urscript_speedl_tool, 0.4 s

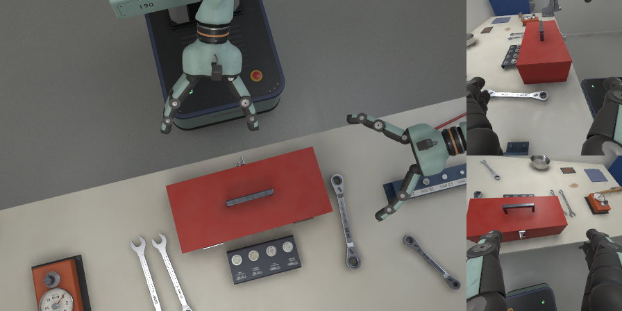R -41 832 224, -6 70 -71, -99 -10 -2, 152, tips 0 -92 177, 15 90 178, -15 90 178. L 308 931 143, -84 50 -21, -25 0 97, 152, tips 0 115 160, 15 -114 163, -15 -114 162. Camera 1056, 1 98 18, 100 -1 0

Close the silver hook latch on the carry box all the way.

speedl(in_tool([0.002, 0.000, -0.003, 0.00, -0.03, 0.00]), a=5) # right
rq_move(0) # right
set_thumb([0.000, 0.000, 0.000]) # right
set_index([0.000, 0.000, 0.000]) # right
set_middle([0.000, 0.000, 0.000]) # right
speedl(in_tool([0.002, 0.000, -0.007, 0.00, 0.00, 0.00]), a=5) # left
rq_move(0) # left
set_thumb([0.000, 0.000, 0.000]) # left
set_index([0.000, 0.000, 0.000]) # left
set_middle([0.000, 0.000, 0.000]) # left
